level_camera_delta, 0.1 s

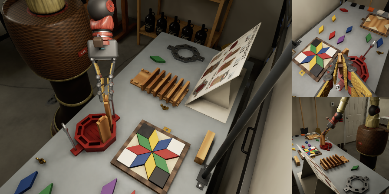R -119 507 444, 5 76 -65, -100 0 -8, 11. Base. Camera 719, 2 75 66, 100 -3 0

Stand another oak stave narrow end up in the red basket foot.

R501501500500500500489 B500500500
